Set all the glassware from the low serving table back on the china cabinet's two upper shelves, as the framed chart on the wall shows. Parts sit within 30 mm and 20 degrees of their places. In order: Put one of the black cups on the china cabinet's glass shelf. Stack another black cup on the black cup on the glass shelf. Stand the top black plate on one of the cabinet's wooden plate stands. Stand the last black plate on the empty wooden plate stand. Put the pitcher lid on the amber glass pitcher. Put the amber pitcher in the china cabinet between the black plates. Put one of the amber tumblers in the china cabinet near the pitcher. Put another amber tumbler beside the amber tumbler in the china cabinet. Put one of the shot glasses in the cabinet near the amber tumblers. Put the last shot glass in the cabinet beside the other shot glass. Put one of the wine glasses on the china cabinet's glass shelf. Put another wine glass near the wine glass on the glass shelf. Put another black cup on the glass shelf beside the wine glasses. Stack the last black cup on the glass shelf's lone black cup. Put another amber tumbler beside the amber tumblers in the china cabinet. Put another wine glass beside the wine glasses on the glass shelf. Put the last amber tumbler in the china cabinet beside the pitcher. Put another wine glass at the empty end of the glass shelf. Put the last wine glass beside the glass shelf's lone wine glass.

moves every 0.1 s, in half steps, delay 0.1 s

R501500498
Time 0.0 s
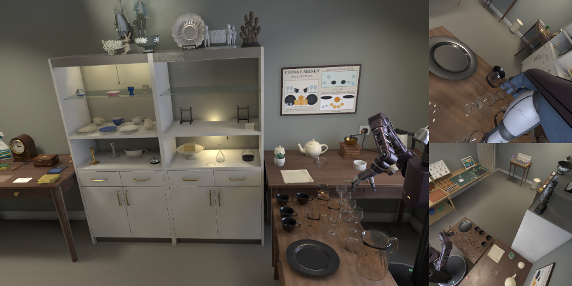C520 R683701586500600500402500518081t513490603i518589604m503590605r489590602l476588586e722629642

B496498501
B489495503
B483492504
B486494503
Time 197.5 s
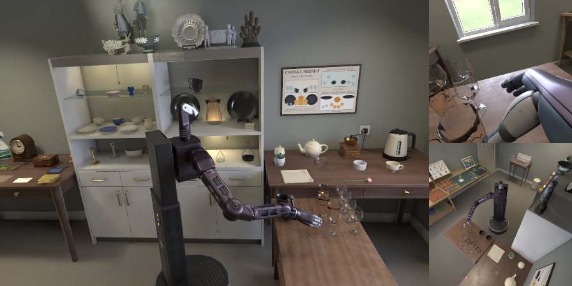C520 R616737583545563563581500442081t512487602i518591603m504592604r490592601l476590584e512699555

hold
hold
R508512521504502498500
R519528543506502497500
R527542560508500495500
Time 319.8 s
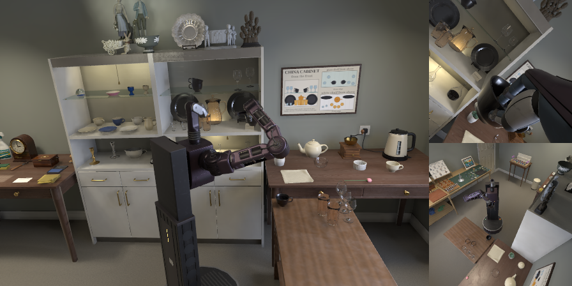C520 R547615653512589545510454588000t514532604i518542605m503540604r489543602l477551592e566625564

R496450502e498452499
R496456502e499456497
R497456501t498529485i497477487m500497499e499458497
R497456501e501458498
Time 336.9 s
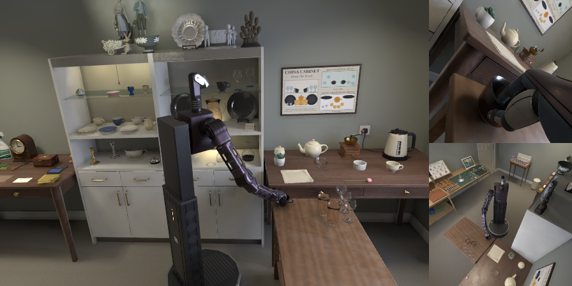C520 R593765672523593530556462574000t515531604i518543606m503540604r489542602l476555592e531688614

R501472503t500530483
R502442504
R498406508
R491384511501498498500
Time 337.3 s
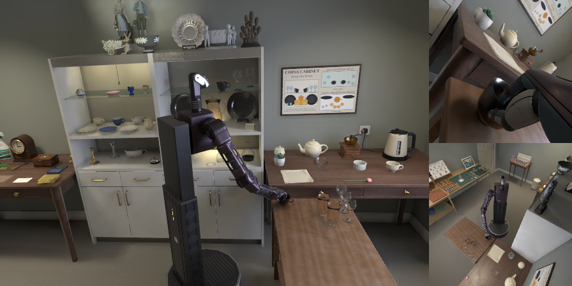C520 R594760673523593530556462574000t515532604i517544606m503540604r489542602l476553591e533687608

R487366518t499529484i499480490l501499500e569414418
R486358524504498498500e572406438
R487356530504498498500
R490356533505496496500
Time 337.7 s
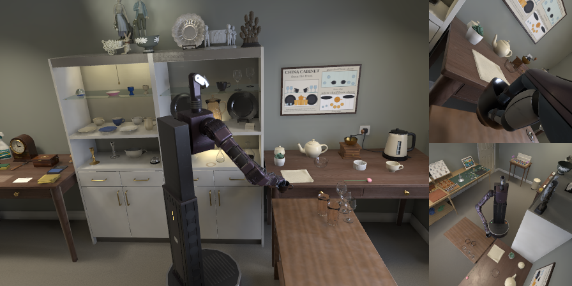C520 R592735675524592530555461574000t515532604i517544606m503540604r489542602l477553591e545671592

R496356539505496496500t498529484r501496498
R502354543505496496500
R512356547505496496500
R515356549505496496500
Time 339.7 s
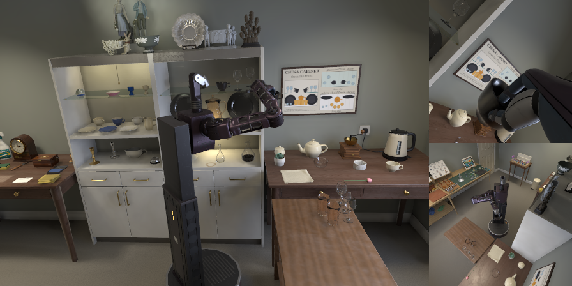C520 R579595706532584543544446572000t514531604i517544606m503540605r489542602l477552591e570601612

R465408507505498496500t496530484m502491494e472428512
R474434505
R486466504
hold
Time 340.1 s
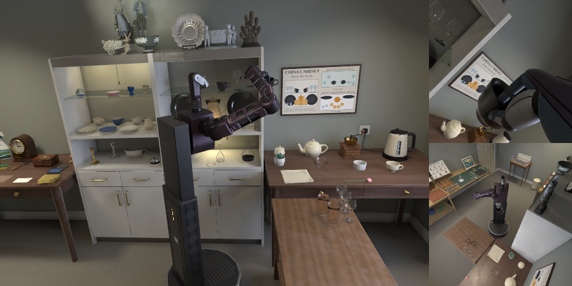C520 R573576708534582545542444571000t513531604i517544606m502540604r489542602l477552591e565586615

R499498502
hold
hold
Rt495529484 B498503503
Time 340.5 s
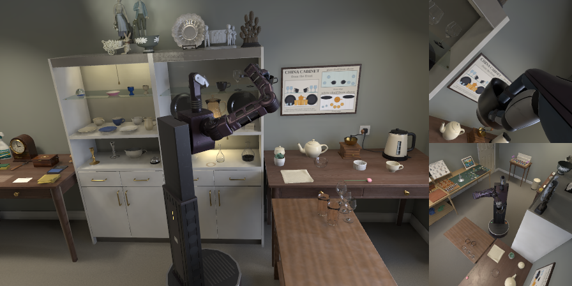C520 R573574708534582546542443571000t513531604i517544606m502540604r489542602l477552591e565585615

B494511510
B487523520
B480535530
B474544538
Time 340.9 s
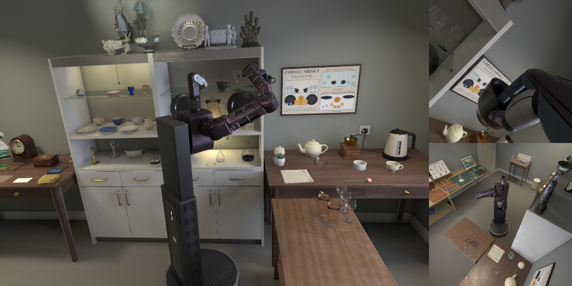C520 R568575713532582547540443572000t513531604i517544606m502540604r489542602l477552591e561585621

B470551544
B469553546
B469552546
B470549544
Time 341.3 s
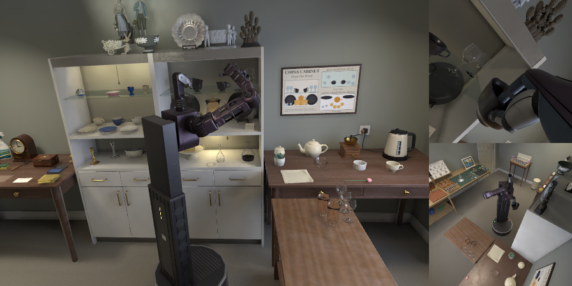C520 R535574738527582550530443577000t513531604i517544606m502540604r489542602l477552591e543585645

B474543538
B480535530
B487524521
Rt494529484m502490494 B494511510
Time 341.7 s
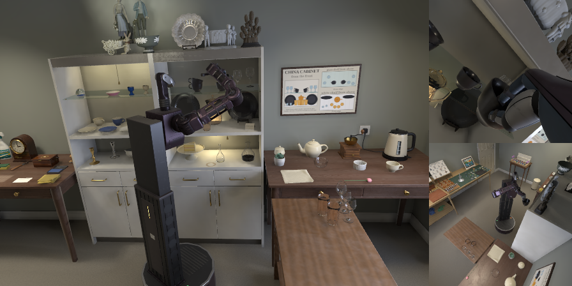C520 R505574756521582553521443580000t513531604i517544606m502540604r489542602l477552591e524585664

hold
hold
hold
hold
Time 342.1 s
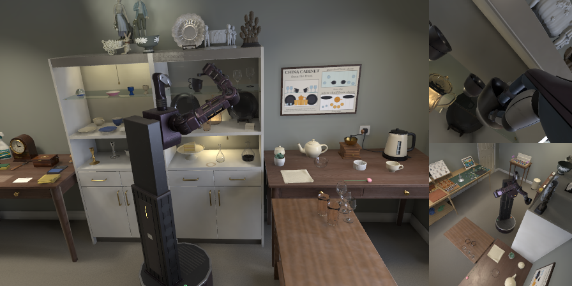C520 R502574758520582553520443580000t513531604i517544606m504540604r489543602l477552591e521585667

hold
hold
hold
hold
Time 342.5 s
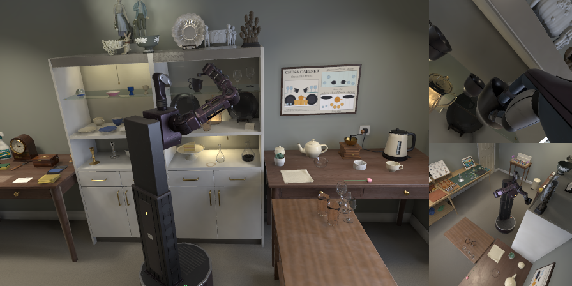C520 R501574758520582553520443580000t513531604i517543606m504540604r489543602l477552591e521585667

hold
hold
R497498528
R500498558500500500500
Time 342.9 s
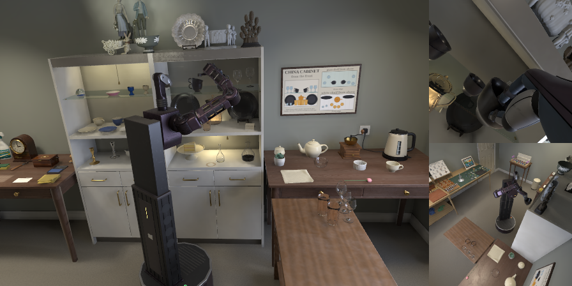C520 R502574758520582553520443580000t513531604i517543606m504540604r489543602l477552591e521585667

R506500596
R508500621499500502500
R510500636
R509500638498500499500
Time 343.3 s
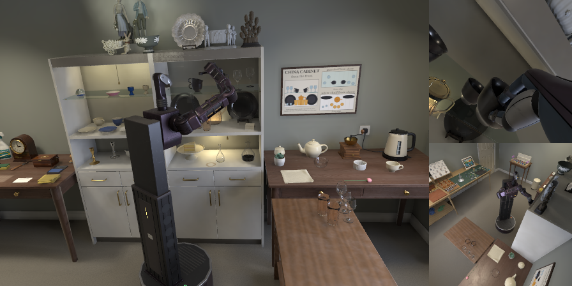C520 R504574774519583552520444581000t513531604i517543606m504540604r489543602l477552591e517585680

R508500632
R506500620499500497500
R502508587498500492500
R496518554493500484500
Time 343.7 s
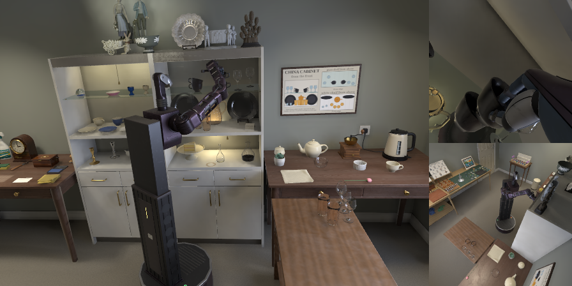C520 R506575800518584550520447582000t513531604i517543606m504540605r489543602l477552591e504585702

R495522525492502482500r502494497
R496522511492502482500e484496511
R496522507491502483500
R494520506491502483500r501495498
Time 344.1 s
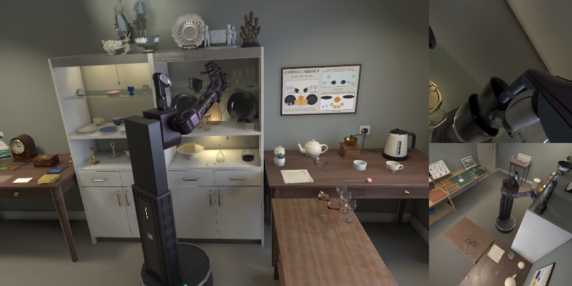C520 R506580808528585545515449585000t512531604i517543606m504541605r490543602l477552591e497585709

R493518508491502483500
R493518508493502484500
R495512504494502490500i499482491r500495497
R496504500
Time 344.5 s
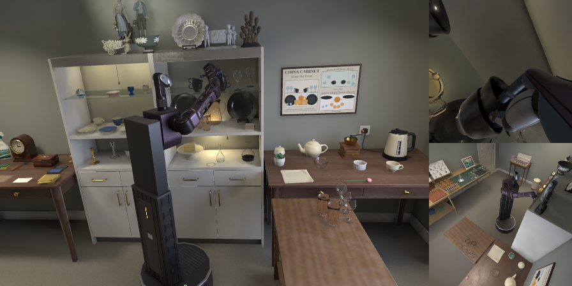C520 R506584810537584540511453588000t512531604i517543605m504541605r491544603l477552591e495585710

hold
hold
hold
hold
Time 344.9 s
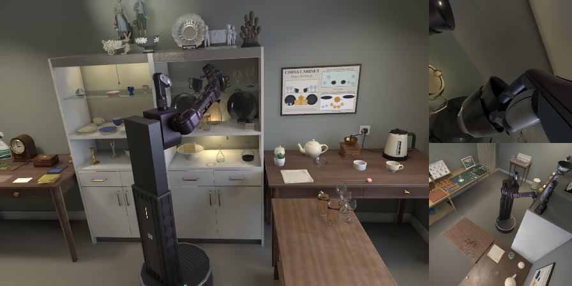C520 R506585810539584539511454588000t512531604i517543606m504541605r490544602l477552591e494585711

R495498497
hold
Rt496529484m500489493
hold
hold
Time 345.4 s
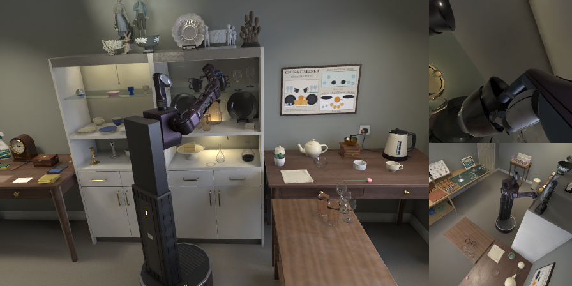C520 R506585809539584539511454588000t512531604i517543606m504541605r490544602l477552591e495585711

hold
R497502498
R498504499502498501500
R498506499
R498506499
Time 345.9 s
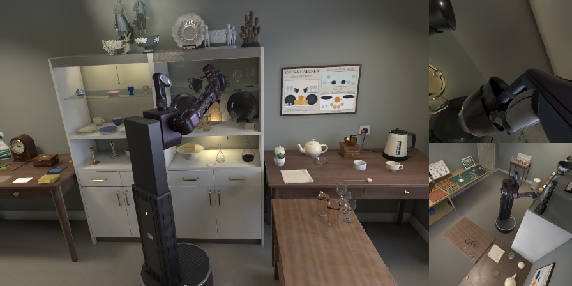C520 R506585810538584539510454588000t512531604i517543605m504541605r490544602l477552591e495585710

R497506498
R494506499t497529485
R496506500
R497498501
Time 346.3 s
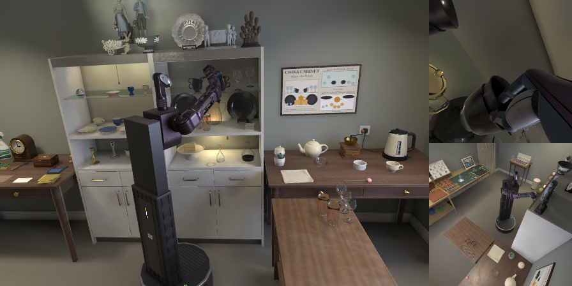C520 R506586809538583540510453588000t512531604i517543606m504541605r490544602l477552591e496586710

hold
hold
hold
hold
hold
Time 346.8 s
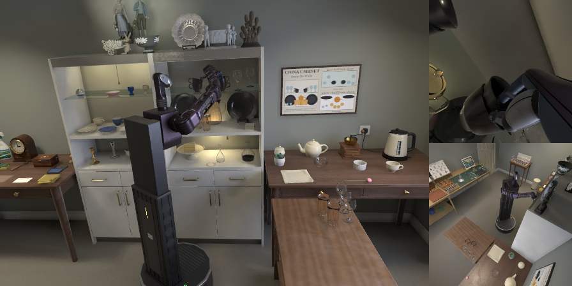C520 R506586809538584539510454588000t512531604i517543605m504541605r490544602l477552591e496586710

Rt499522490i499487494m500491495r500497499
R496498500t499508497i500495498m500497498r500499500
Rt500499500i499501500m500501500r500501500l500501500
Rt499498499i497505500m499504500r500503500l500503500
R496498500t499496499i499507500m500505500r500504500l500506500
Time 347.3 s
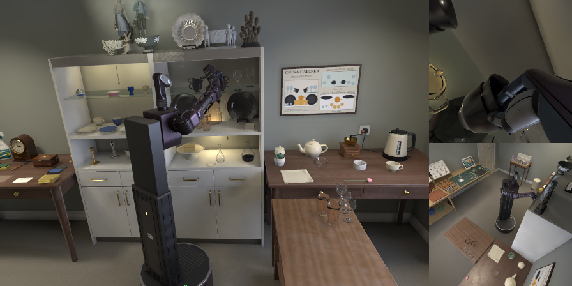C520 R506586809538584539510454588000t513529604i519543605m505541605r490544602l477553591e496586710

R495496497503500499500t499486500i500517500m499521502r500514500l500512501
R496488491512500503500t499488500i499515499m499516500r500510499
R495478481525498505500t500494501i500510500m499512500r500508499l500503500
R495470458534496509500r500505500
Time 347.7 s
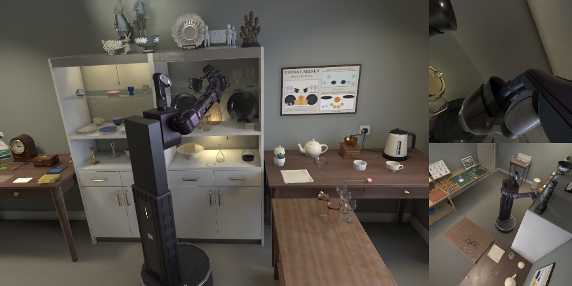C520 R506585809538583542510451587026t512519604i518557605m504557606r490555602l477563592e497586709

R492468435539496509500
R489476408528496507500i500499500
R485488391514498504500t500501500
R484496386e548496410
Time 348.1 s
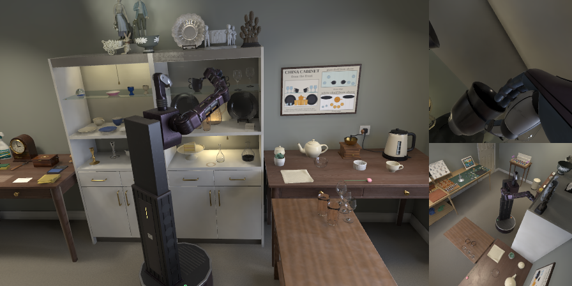C520 R505580798533573561512433574029t512518605i518560605m503560605r490560602l477562592e511588696

R484498393e536494415
R486500413e524494431
R488500437
R492500467
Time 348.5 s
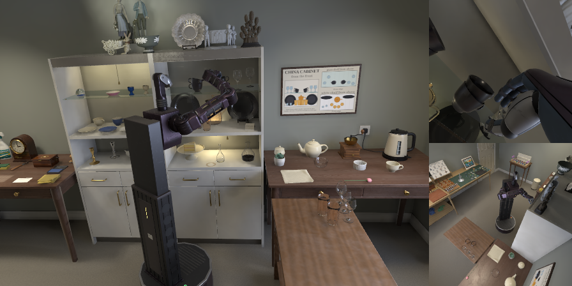C520 R503579777532571562512432572028t512519605i517560605m503560605r490560602l477562592e519588679

hold
R497500501
hold
hold
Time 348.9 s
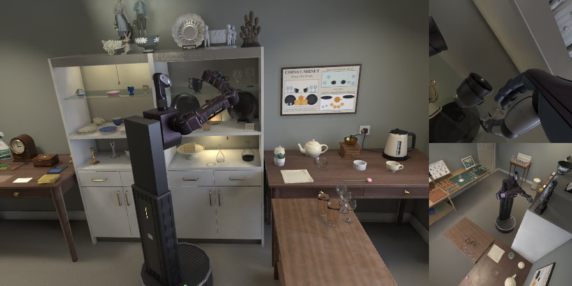C520 R502579773532572562512432573028t512519605i517560605m503560605r490560602l477562592e520588676

hold
hold
B503496497
B507488491
B513478485
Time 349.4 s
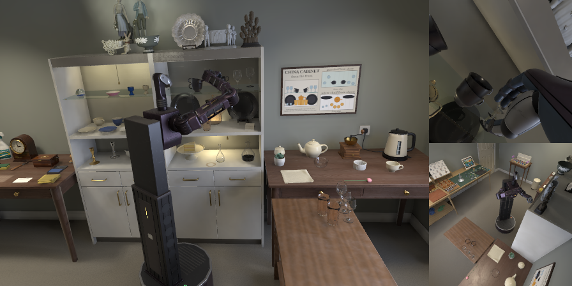C520 R503579773532572562512432573028t512519605i517560605m503560605r490560602l477562592e520588676

B518470479
B523462474
B526455469
R501500498 B529449465
